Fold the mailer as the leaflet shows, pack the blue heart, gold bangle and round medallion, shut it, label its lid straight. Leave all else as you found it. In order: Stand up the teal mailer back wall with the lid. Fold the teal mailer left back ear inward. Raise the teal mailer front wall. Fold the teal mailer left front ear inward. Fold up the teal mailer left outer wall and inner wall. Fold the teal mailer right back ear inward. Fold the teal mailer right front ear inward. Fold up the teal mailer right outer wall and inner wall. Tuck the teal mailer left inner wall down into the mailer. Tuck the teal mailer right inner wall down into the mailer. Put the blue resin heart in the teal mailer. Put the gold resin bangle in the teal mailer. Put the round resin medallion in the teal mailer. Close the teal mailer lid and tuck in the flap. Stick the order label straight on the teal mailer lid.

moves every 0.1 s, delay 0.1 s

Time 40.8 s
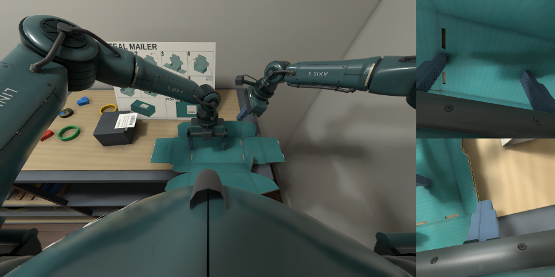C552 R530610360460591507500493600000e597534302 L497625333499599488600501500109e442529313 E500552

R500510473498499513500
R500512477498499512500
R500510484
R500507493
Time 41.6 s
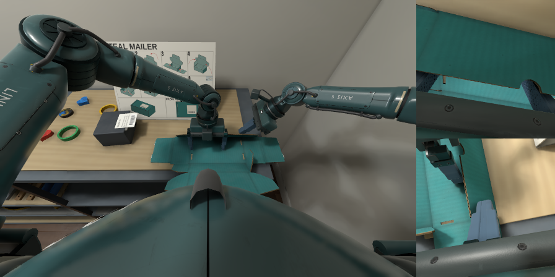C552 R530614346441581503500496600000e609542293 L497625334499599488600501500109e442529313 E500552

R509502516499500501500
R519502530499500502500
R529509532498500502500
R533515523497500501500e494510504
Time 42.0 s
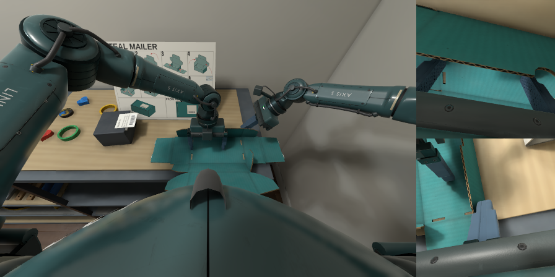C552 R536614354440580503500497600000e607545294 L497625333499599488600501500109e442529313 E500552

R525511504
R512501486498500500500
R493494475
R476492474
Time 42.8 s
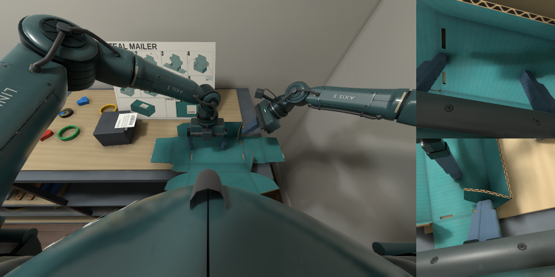C552 R531615347440580500500500600000e609543293 L497625334499599488600501500109e442528313 E500552

R480505512500500500500
R497501506
R523491498e515492489
R544483493499502500540e530485476
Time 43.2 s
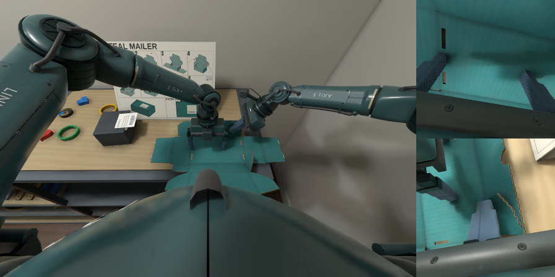C552 R522617350440580500500500600000e602545298 L497625333499599488600501500109e442528313 E500552

R552482490496510497540
R548488489492519494540
R536496490487531491540
R526504491483539488539
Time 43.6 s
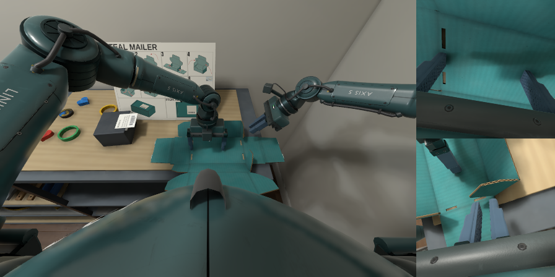C552 R542610346443582505515505599017e615538287 L497625334499599488600501500109e442529313 E500552

R520508492482543487500
R519509493482544487500e495477503
R519509492481545487500e493486506
R520508492481547486500e495499506
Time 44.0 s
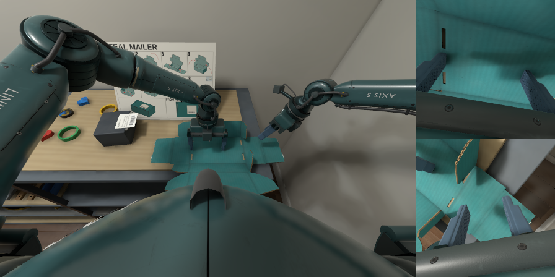C552 R551611341464593512570518569053e616528285 L497625334499599488600501500109e442529313 E500552

R523515491482544487500e496506506
R526525489485538489500e498511504
R522531490490525493500e499516503
R513531494495511497500
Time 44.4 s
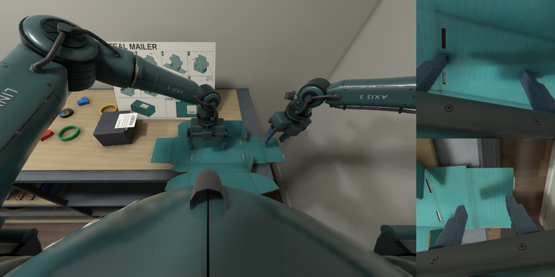C552 R561617337487599503599512510056e615530287 L497625334499599488600501500109e442528313 E500552

R506523498
hold
R500503502
R500502502500500500500
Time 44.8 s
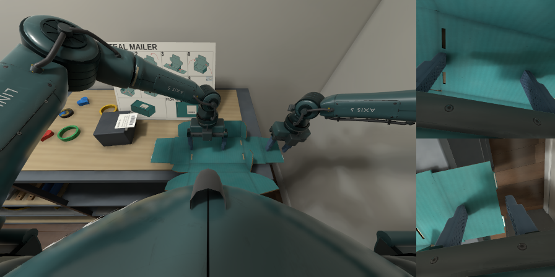C552 R565626334490600500600510500056e615534288 L497625333499599488600501500109e442529313 E500552

hold
hold
hold
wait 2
R499502502
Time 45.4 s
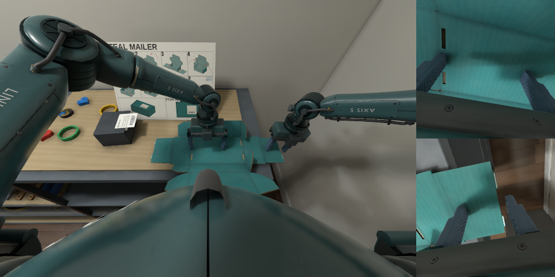C552 R564626335490600500600510500056e615534288 L497625334499599488600501500109e442529313 E500552

hold
hold
R500502502500500501500
R498503502500500508500
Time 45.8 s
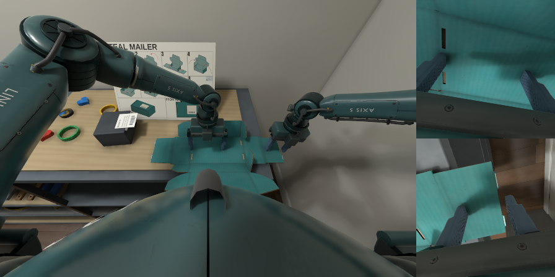C552 R564627335490600500600510500056e614534288 L497625334499599488600501500109e442529313 E500552

R496503502500500515500
R495501502500500511500
R494499502500500504500
R494498502
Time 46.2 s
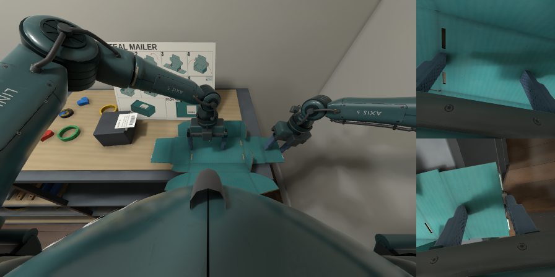C552 R562627335476597500597524500056e617537284 L497625334499599488600501500109e442529313 E500552

R496497502
R495495501
R494494501
R493491501
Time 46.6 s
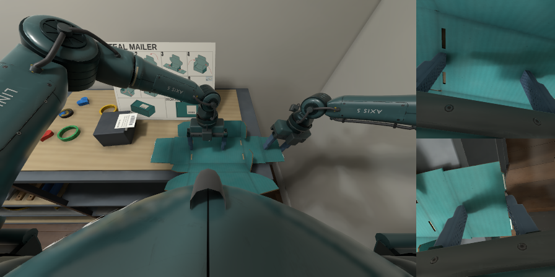C552 R562625335477597501597523500058e617536285 L497625334499599488600501500109e442529313 E500552

R491487501
R488484501499500503500
R485483501499500504500
R481483501500499507500
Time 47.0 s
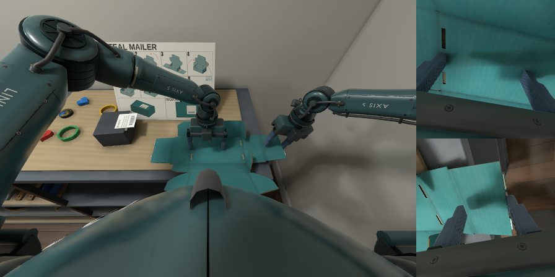C552 R561619335477597500597523500059e617534284 L496625334499599488600501500109e441529313 E500552

R478485501500499510491
R484492501499500514500
R493499501499500518481
R498506501500500516500
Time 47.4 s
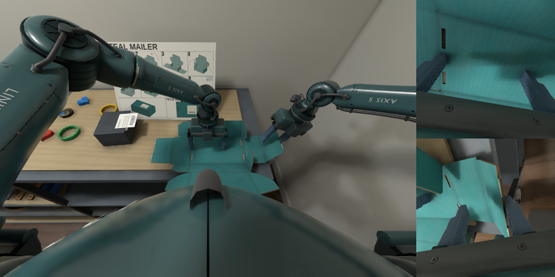C552 R555614335463593500593537500046e619534282 L497625333499599488600501500109e442529313 E500552

R498510502500501512477
R500512502500501508500
R502510502500500506482
R504506502500500504500
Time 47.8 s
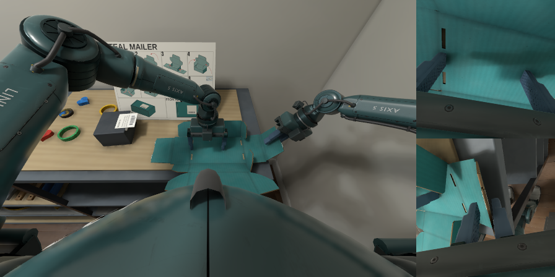C552 R555617335449586500586551500015e621540278 L497625333499599488600501500109e442529313 E500552

R503500502500500502500
R499489502500500498497
R494478501500500492500e498482506
R486471501500500486505e491472513
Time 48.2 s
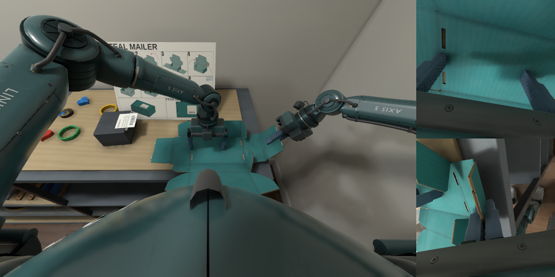C552 R554615335448585500585552501003e622540277 L497625333499599488600501500109e442529313 E500552

R478468501499500482500e483469522
R468472501499500481500
R461481501500500482500
R460492501500500484497
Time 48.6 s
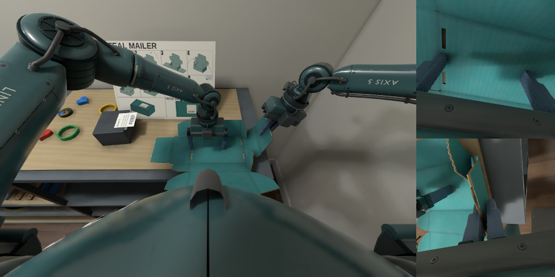C552 R543601335471596500596529500006e615528286 L497624334499599488600501500109e442528313 E500552

R463500501499500487503
R477503501499500492500
hold
R500502501
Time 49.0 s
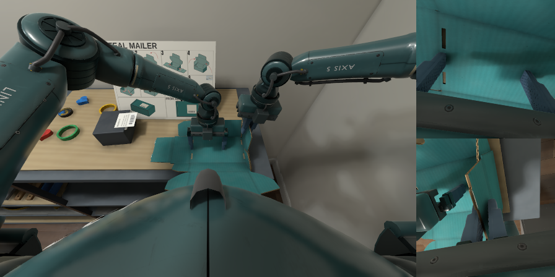C552 R530600335487599500599513500009e599521299 L497624333499599488600501500109e442528313 E500552

R501500501500500502518 L499509500
R502488501500500503500 L499491499
R507473502500500504512 L496472498500501501460
R514463500500500505500 L483460498505512494460
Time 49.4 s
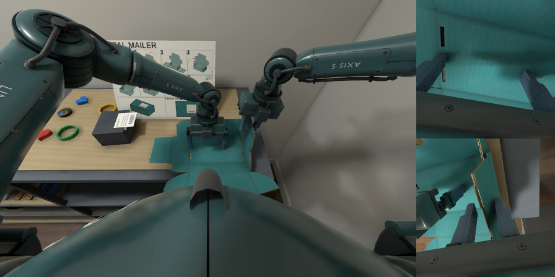C552 R531596334484599500599516500030e600520297 L496621332499599488600501500109e441527312 E500552

R514467498499500503520 L467462496509525486460
R489497499493499493500 L455469495512534480460
R462530500487499483500e436499544 L450475493513539478460
R460555500489499484500e434513543 L452480485514540480460
